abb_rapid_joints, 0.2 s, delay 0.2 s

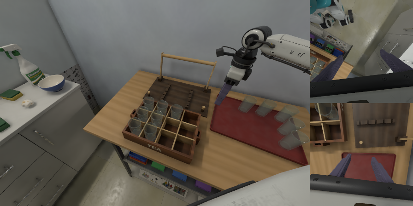R joints 89 73 -86 93 -89 91 -19, 455 -439 131, 3 4 -100, 63 -78 -1, 69. L joints -5 124 28 114 -51 92 -144, 337 330 322, 0 0 -100, 0 100 0, 128. Torso joints 371. Base. Head -17 46. Camera 147 -24 521, 67 -21 -72, -30 -96 0
T_ROB_R: MoveAbsJ [88.7,73.1,-85.8,92.8,-88.6,90.7,-19.0], vmax, fine, tool0;
T_ROB_R: g_MoveTo 68.7;
T_ROB_L: MoveAbsJ [-5.5,124.1,28.1,114.4,-50.6,92.5,-144.2], vmax, fine, tool0;
T_ROB_L: g_MoveTo 128.0;
Set_torso [370.9];
Set_base [0.0,0.0,0.0];
Set_head [-17.2,45.7];

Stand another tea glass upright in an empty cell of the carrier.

T_ROB_R: MoveAbsJ [87.9,76.8,-84.3,80.8,-90.1,92.8,-29.1], vmax, fine, tool0;
T_ROB_L: MoveAbsJ [-5.6,124.2,28.1,114.4,-50.6,92.5,-144.3], vmax, fine, tool0;
Set_base [-0.3,0.0,0.0];
Set_head [-17.0,45.7];
